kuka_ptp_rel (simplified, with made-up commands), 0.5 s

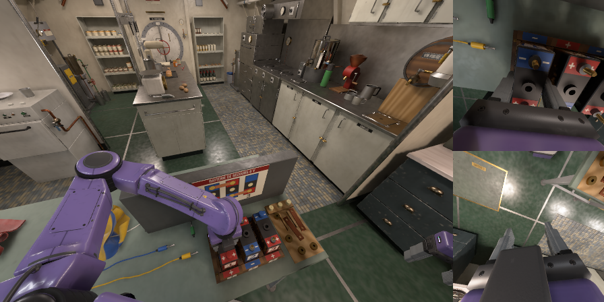R joints 62 108 114 117 -52 -101 -111, 352 -500 181, 0 0 -100, 46 89 0, 66. L joints 93 35 75 132 -69 -94 -25, 315 62 110, 1 0 -100, 49 -87 0, 56. Torso joints 816. Base. Head 12 41. Camera 134 18 690, 74 16 -66, 21 -98 0

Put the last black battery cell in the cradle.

R: PTP_REL {A1 -0.08, A2 -0.34, A3 0.12, A4 -0.23, A5 0.00, A6 -0.21, A7 0.19}
L: PTP_REL {A1 -1.06, A2 -0.20, A3 -0.98, A4 -0.73, A5 -1.93, A6 1.07, A7 -0.66}
L: GRIP(70.9)
